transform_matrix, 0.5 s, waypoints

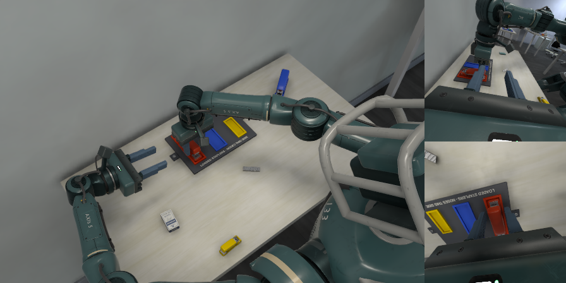R 573 77 53, 1 0 -100, 0 100 0, 40. L 534 216 165, -2 -98 -18, -100 2 0, 44. Base. Camera -68 467 1124, 47 -34 -81, -59 -81 -1
right matrix: -1.000 -0.002 0.006 0.573 -0.002 1.000 0.001 0.077 -0.006 0.001 -1.000 0.053; gripper: 0.040
left matrix: -0.003 -1.000 -0.022 0.534 -0.178 0.022 -0.984 0.216 0.984 0.001 -0.178 0.165; gripper: 0.044
base: 0.000 0.000 0.000

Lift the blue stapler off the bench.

right matrix: -0.995 0.100 0.006 0.574 0.100 0.995 0.000 0.066 -0.006 0.000 -1.000 0.094; gripper: 0.054
left matrix: 0.008 -1.000 -0.019 0.534 -0.179 0.017 -0.984 0.216 0.984 0.011 -0.179 0.165
